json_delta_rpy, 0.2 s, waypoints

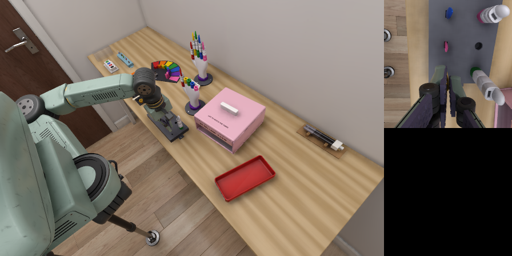R 523 186 859, 8 0 -100, 100 5 8, 2. Base. Camera 360 -337 1495, 28 55 -79, 78 -61 -15

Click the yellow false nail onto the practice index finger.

{"arm": {"position": {"x": 6.5, "y": 18.9, "z": 45.0}, "rotation": {"roll": 0.0, "pitch": 0.0, "yaw": 14.5}, "grip": 0.00}, "base": {"forward": 0.0, "left": 0.1, "turn_left": 0.0}}
